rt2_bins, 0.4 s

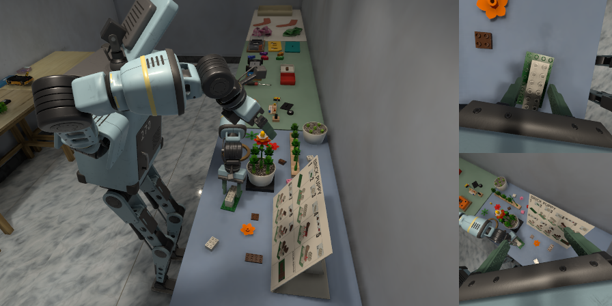R 526 -245 1329, 40 41 -82, 71 -70 0, 110. L 412 -35 826, -3 -20 -98, -99 17 0, 52. Base. Camera 570 -888 1753, -14 76 -63, 99 16 -3

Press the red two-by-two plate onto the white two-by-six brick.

0 128 128 128 128 128 128 0 125 133 151 128 128 136 135 128 128 128
